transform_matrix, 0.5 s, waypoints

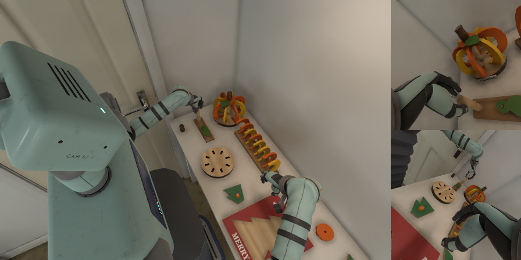R 434 -43 152, 0 0 -100, 0 100 0, 41, tips 13 13 104, 18 66 105, 4 66 105. L 373 474 110, 0 0 -100, -82 -57 0, 27, tips 13 -20 105, 20 -59 105, 5 -60 105. Base. Camera 132 -233 936, 17 57 -80, 91 -41 -10
right matrix: -1.000 0.002 0.002 0.434 0.002 1.000 -0.004 -0.043 -0.002 -0.004 -1.000 0.152; gripper: 0.041; thumb: 0.013 0.013 0.104; index: 0.018 0.066 0.105; middle: 0.004 0.066 0.105
left matrix: 0.566 -0.825 -0.002 0.373 -0.825 -0.566 -0.003 0.474 0.001 0.004 -1.000 0.110; gripper: 0.027; thumb: 0.013 -0.020 0.105; index: 0.020 -0.059 0.105; middle: 0.005 -0.060 0.105
base: 0.000 0.000 0.000

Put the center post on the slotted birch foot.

right matrix: -1.000 0.002 0.001 0.434 0.002 1.000 -0.004 -0.043 -0.001 -0.004 -1.000 0.152; thumb: 0.013 0.012 0.104
left matrix: 0.565 -0.825 -0.001 0.373 -0.825 -0.565 -0.002 0.474 0.002 0.002 -1.000 0.099; gripper: 0.000; thumb: 0.013 -0.030 0.105; index: 0.020 -0.050 0.105; middle: 0.005 -0.051 0.105
